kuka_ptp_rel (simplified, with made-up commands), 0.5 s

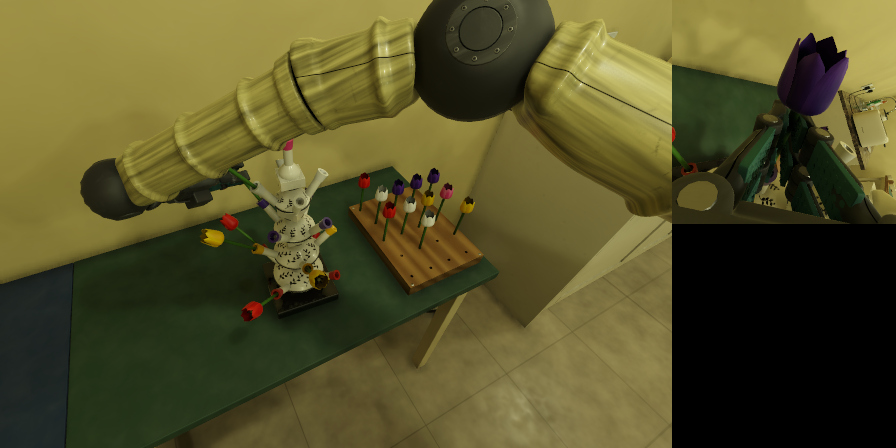R joints 107 2 34 56 88 99 85, 968 -222 293, 4 -90 -43, -71 -33 63, 5. Torso joints 732. Base. Camera 506 109 706, 38 -58 -72, -82 -57 3

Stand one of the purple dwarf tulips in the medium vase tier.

PTP_REL {A1 0.02, A2 1.18, A3 -0.19, A4 4.47, A5 -0.01, A6 -0.25, A7 4.01}
GRIP(0.0)
